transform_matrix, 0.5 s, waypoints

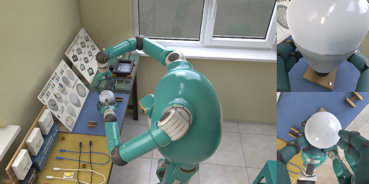R 448 -231 192, 1 -1 -100, -77 -64 -1, 66, tips 0 -44 146, 12 37 147, -12 40 147. L 450 -231 84, 33 -91 -27, -94 -35 0, 70, tips 0 47 145, 12 -41 146, -12 -38 146. Base. Camera 25 1084 1244, 13 -77 -62, -99 -15 -2
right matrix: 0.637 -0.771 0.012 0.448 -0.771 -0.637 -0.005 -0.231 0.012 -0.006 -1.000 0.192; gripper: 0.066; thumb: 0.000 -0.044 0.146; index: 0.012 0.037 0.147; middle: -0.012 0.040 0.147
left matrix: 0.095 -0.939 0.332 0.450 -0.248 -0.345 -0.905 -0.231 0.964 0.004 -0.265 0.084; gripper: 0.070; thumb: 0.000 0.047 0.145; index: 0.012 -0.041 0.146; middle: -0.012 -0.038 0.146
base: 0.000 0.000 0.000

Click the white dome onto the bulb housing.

right matrix: 0.637 -0.771 0.012 0.448 -0.771 -0.637 -0.005 -0.232 0.012 -0.006 -1.000 0.190; gripper: 0.031; thumb: 0.000 -0.025 0.146; index: 0.012 0.021 0.147; middle: -0.012 0.023 0.147
left matrix: 0.095 -0.939 0.332 0.450 -0.248 -0.345 -0.905 -0.230 0.964 0.004 -0.265 0.084; gripper: 0.055; thumb: 0.000 0.030 0.144; index: 0.012 -0.024 0.144; middle: -0.012 -0.026 0.145
